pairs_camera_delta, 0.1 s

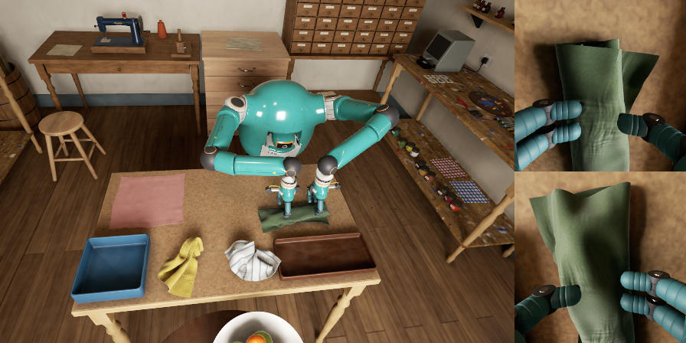R 107 153 1232, -6 72 69, -13 -69 71, 35, tips 0 -26 128, 12 26 130, -12 26 130. L 233 146 1251, -9 72 69, 14 69 -71, 32, tips 0 24 128, 12 -25 129, -12 -25 129. Base. Camera 1000, 7 -72 -69

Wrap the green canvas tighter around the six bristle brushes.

R: position x=+6 y=+1 z=-2 grip=+1 thumb thumb_x=+0 thumb_y=+0 thumb_z=+1 index index_x=+0 index_y=-1 index_z=+0 middle middle_x=+0 middle_y=-1 middle_z=+0 | L: position x=+7 y=+1 z=-2 grip=+4 thumb thumb_x=+0 thumb_y=+3 thumb_z=+1 index index_x=+0 index_y=-2 index_z=+1 middle middle_x=+0 middle_y=-1 middle_z=+1
